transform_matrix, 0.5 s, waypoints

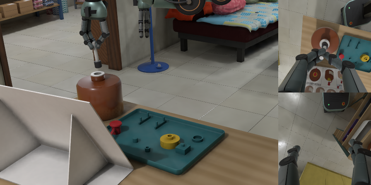R 488 -204 199, 0 0 -100, 0 100 0, 126, tips 0 -75 146, 12 74 147, -12 74 147. L 605 177 253, 5 -2 -100, -94 33 -6, 0, tips 0 7 145, 12 -5 145, -12 -10 146. Base. Camera 238 1530 645, 16 -91 -38, -99 -14 -7
right matrix: -1.000 0.000 -0.002 0.488 0.000 1.000 0.000 -0.204 0.002 0.000 -1.000 0.199; gripper: 0.126; thumb: 0.000 -0.075 0.146; index: 0.012 0.074 0.147; middle: -0.012 0.074 0.147
left matrix: -0.328 -0.943 0.055 0.605 -0.945 0.327 -0.016 0.177 -0.003 -0.057 -0.998 0.253; gripper: 0.000; thumb: 0.000 0.007 0.145; index: 0.012 -0.005 0.145; middle: -0.012 -0.010 0.146
base: 0.000 0.000 0.000

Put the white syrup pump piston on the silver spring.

right matrix: -1.000 0.000 -0.001 0.487 0.000 1.000 0.000 -0.203 0.001 0.000 -1.000 0.200
left matrix: -0.328 -0.943 0.055 0.606 -0.945 0.327 -0.016 0.176 -0.003 -0.057 -0.998 0.245; thumb: 0.000 -0.001 0.141; index: 0.012 -0.002 0.144; middle: -0.012 -0.004 0.144
